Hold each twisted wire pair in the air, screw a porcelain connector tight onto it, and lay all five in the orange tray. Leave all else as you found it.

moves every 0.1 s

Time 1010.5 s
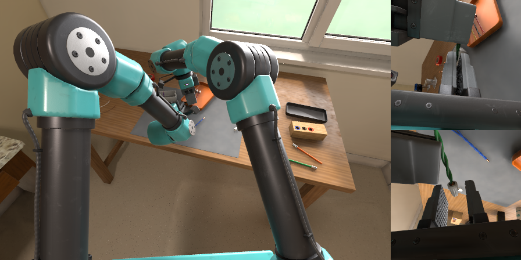C549 R499632406522595478487525596028 L487633402524522594528591471004

R500502499498504519500
R499502499498504519500
R499501500497505518500
R498501500497505518500
R499501500497504518500
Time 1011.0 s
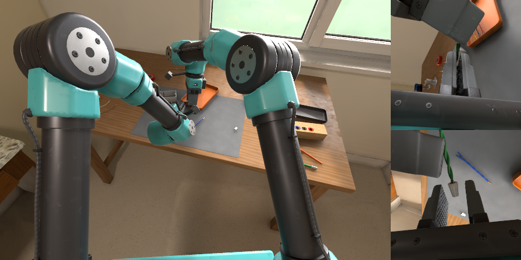C549 R499633406486595473487525596028 L487633402524522594528591471004

R498500499497504518500
R498500500497505519500
R498500499497505518500 L500500500498500500500
R498500500497504518500 L500500500494501499500
R497499500497504519500 L500499500492502498500
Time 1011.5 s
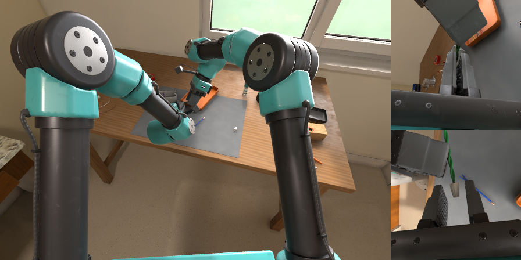C549 R498633406453583471486525596028 L487633402525526593529590467004

R497500500497505519500 L499499500491503498500
R497499499497505518500 L499500500490503498500
R497499499497504518500 L500499500490502498500
R498499500497504518500 L500499500491502498500
R498499500497504518500 L500499500491502498500
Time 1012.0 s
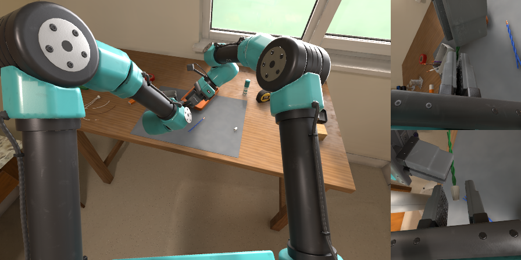C549 R496632406425560473485525596028 L487632402530541586531581451004

R497499500497504518500 L500500500491502498500
R498499500497505519500 L500500501490503498500
R497498500497505519500 L500500501490503498500
R498498500497504518500 L500499500491502498500
R499499500497503514500 L499499500493501498500
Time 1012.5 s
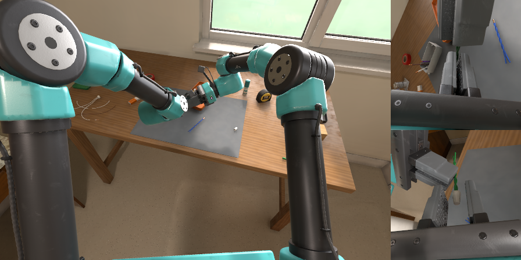C549 R494631406407529477485525596028 L487632403536554576531570436004

R500500500498502507500
hold
hold
hold
R500500500520495505494
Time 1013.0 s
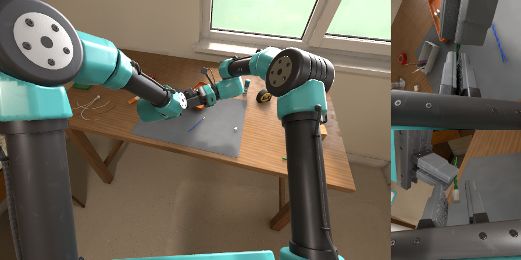C549 R494631406405523479483522596027 L487632403536556575532568434004

R500500500539490509500
R500500500545489510500
R500500500546489510500
R500500500546489511500
R500500500545489511500
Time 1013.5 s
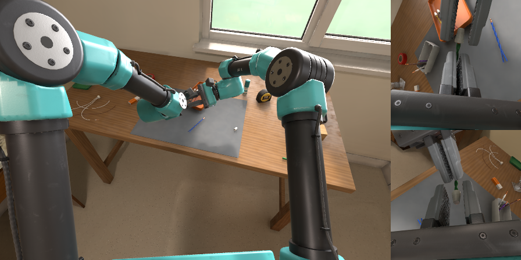C549 R494631406405523478469438572022 L487632403536556575532568434004

R500500501546489511500
R500500500545489510500
R500500500545489510500
R500500500546489510500
R500500500546489510500
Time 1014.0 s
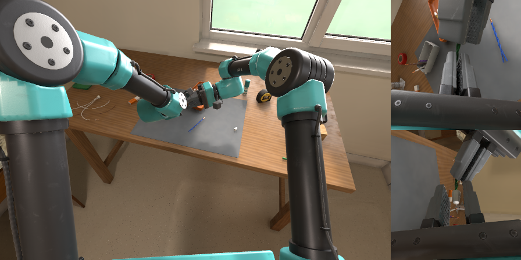C549 R494632406405523479478403491022 L487632403536556575532568434004

R500500500545489511500
R500500500545489511500
R500500500545489510500
R500500500545489510500
R500500500542490510500
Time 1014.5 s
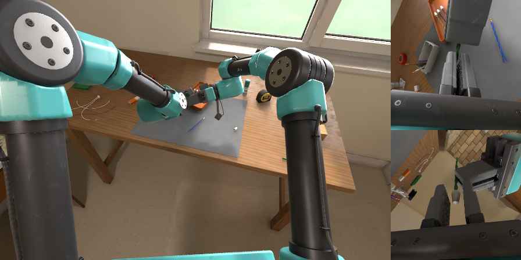C549 R494632406405523478506444417022 L487632403536556575532568434004

R500500500526494506500
hold
hold
R500500500500500500500
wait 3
R499500500500500500478
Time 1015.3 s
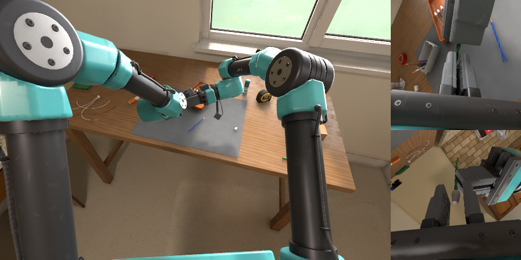C549 R494631406405523479510457410021 L487632403536556575532568434004

hold
hold
hold
R500500500496501499500 L500500500501500501500
R500500500479505495500 L500500500505499501500
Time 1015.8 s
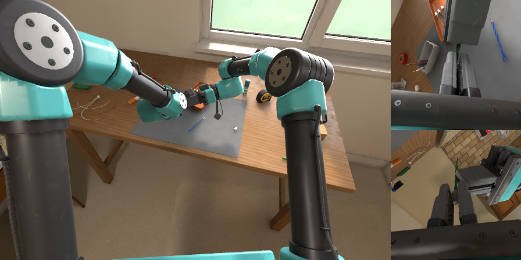C549 R494631406405523479508451413011 L487632403536555576531569435004

R500500500461509491500 L501500500509498502500
R500500500453511489500 L501501500511498503500
R500500500451512489500 L501501500512498503500
R500500500450512489500 L500501499513497503500
R500500500451512489500 L501500500512497503500
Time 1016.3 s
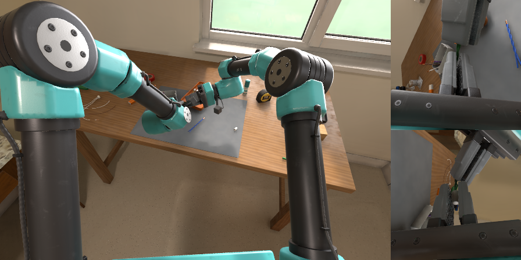C549 R494632406405523478480403487011 L487633402529538588530583454004

R500500501451512489500 L501501500512497503500
R499500500451512489500 L501501500512497502500
R499500500451513488500 L500501500512497502500
R499500500451513489500 L500500499512498503500
R500500500451512489500 L501501500512497503500
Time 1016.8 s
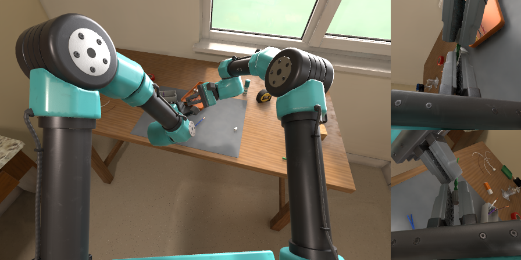C549 R494632406405523478469440574011 L487633402523519596527593475004

R500500500451512489500 L501501500512497503500
R499500500451512489500 L500501500512497502500
R499500500451512489500 L500501500511497502500
R499500501451512489500 L501501500511497503500
R500500501451513489500 L501501500512498503500
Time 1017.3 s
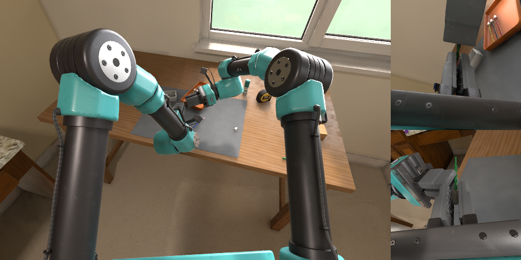C549 R494632406405523478485531594011 L487633402517498599523597498004

R499500500452513489500 L501501500512498503500
R499500500450513488500 L500501500512497503500
R499500500451512489500 L500500500512497502500
R499500500451512489500 L500500500512497502500
R500500500451512489500 L501501500512497503500
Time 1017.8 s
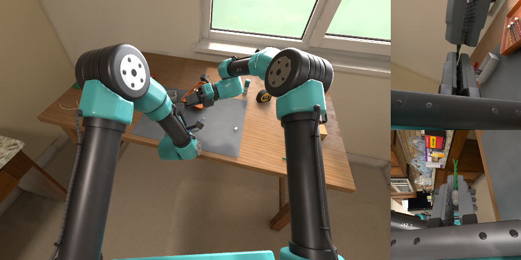C549 R494632406405523478516594529011 L487633402512476596518596522004

R500500500451512489500 L501501500512497503500
R500500500453512489500 L501501500512498503500
R499500500470507493500 L500500500507499502500
L500500500
hold
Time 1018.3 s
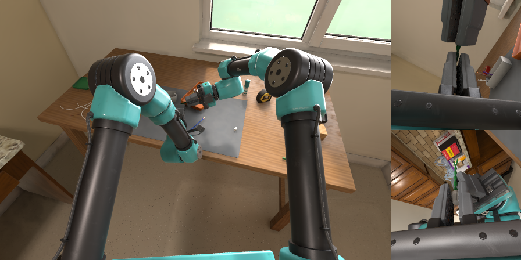C549 R494632406405523478528592473011 L487633402511464593514593535004

hold
L500500500500500500512
hold
hold
hold
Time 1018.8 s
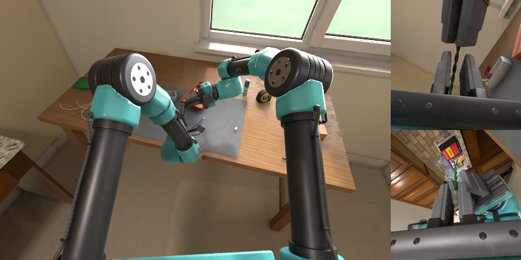C549 R494632406405523478528592473011 L487633402511464593514593535016

R501500500509498502500 L500500500498500499500
R501500500529493507500 L500500500495501498500
R500500500544490510500 L500500500492502498500
R500500500548489511500 L499500500490503498500
R500500500549488511500 L499499500490503498500
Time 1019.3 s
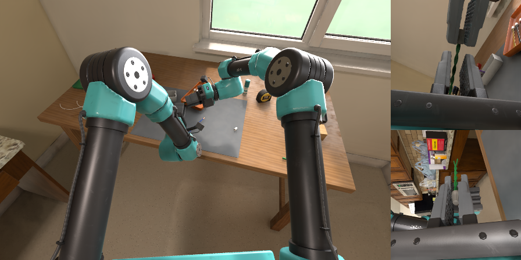C549 R494632406405523478513591540011 L487633402513475596518596522016

R500500500550488512500 L499500500491502498500
R500500500549488512500 L500500500491502498500
R500500500549488511500 L500500500490502498500
R500500500549488511500 L499499500490502498500
R500500500549488511500 L499499500491502498500
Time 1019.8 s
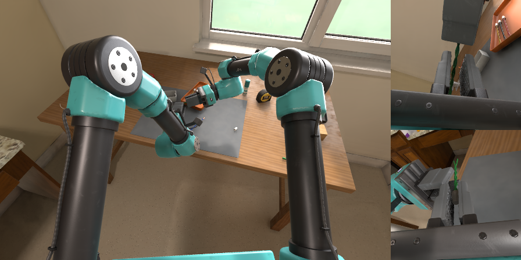C549 R494632406405523478483520596011 L487633402516492598522597504016

R500500500548488511500 L499499500491502498500
R500500500549488512500 L499500500490503498500
R500500500550488512500 L499500500490503498500
R500500500550488512500 L499500500490502498500
R500500500549488511500 L499499500491502498500
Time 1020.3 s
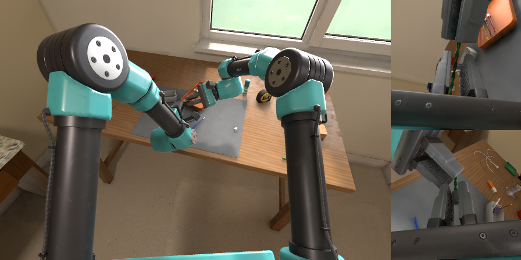C549 R494632406405523478469430565011 L486633402520509598526595486016

R500500500549488511500 L500500500491502498500
R500500500548488511500 L499500500490502498500
R500500500549488511500 L499500500490503498500
R500500500549488511500 L499499500491503498500
R500500500549488512500 L500500500491502498500
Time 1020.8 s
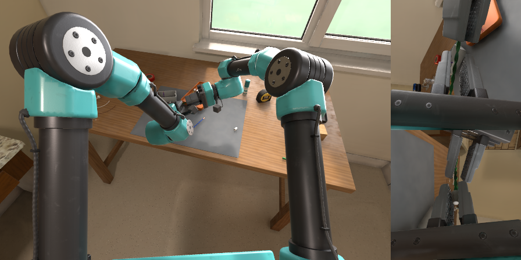C549 R494632406405523478483405475011 L486633402525525594529590468016

R500500500549488512500 L499499501490502498500
R500500500549488511500 L499500501490502498500
R500500500549488511500 L499500500491502498500
R500500500549488512500 L499500500491503498500
R500500500548489512500 L499500500490503498500
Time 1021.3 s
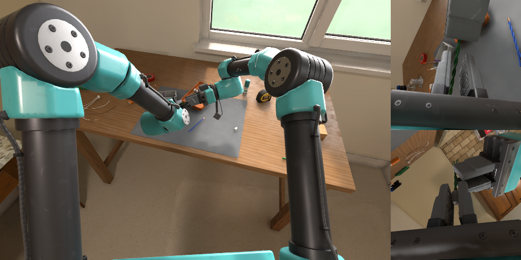C549 R494632406405523478513465407011 L485633403530540586531582451016

R500500500549489511500 L499499500490502498500
R500500500550488511500 L499499500491502498500
R500500500550488511500 L499500500491502498500
R500500500548488511500 L499500500490502498500
R500499500545489511500 L499500500491502498500
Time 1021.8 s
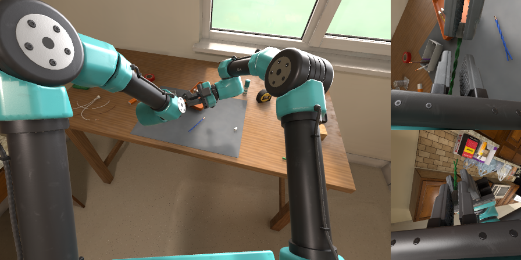C549 R494632406405523478531556424011 L485633403535554576532570436016

R500500500529493507500 L500500500495502499500
L501500500498501500500
hold
L500500500500500500484
hold
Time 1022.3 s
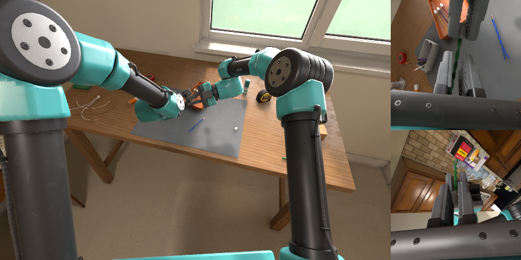C549 R494632406405523478531569435011 L485633403537556574531568433009

hold
hold
R500500500497501499500 L500500500501500500500
R500500500479505495500 L500501500504499501500
R500500500460509491500 L500501500507498502500
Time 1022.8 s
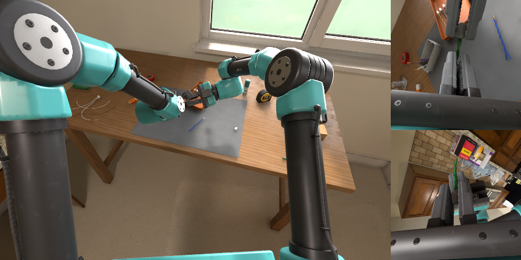C549 R494632406405523478531552420011 L485633403535553577531571437004

R500500500452511489500 L500500500509498502500
R500500500451512489500 L500500500510498502500
R500500500451512489500 L500500500510498502500
R500500500451512489500 L500500500509498502500
R500500500451512488500 L500501500509498503500
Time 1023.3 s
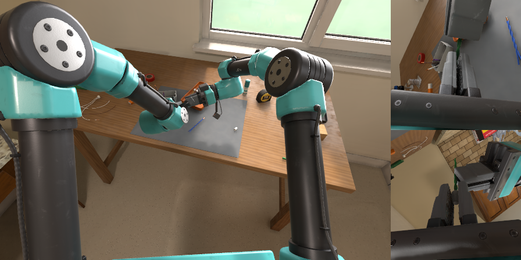C549 R494632406405523478511459409011 L485633402530540587531582452004

R500500500452511489500 L500501500509498503500
R500500500451512489500 L500500500509497502500
R500500500451512489500 L501500500509497502500
R500500500451512489500 L501500500510498502500
R499500500452512489500 L500501500510498502500
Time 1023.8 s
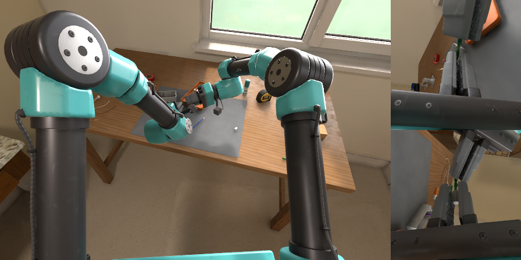C549 R494632406405523478481404480011 L485633402524524594529591469004

R499500500452512489500 L500501500509498502500
R500500500450512488500 L501500500509498502500
R500500500451512489500 L501500500509498502500
R500500500452512489500 L500500500509498503500
R500500500451512489500 L500500500509498503500
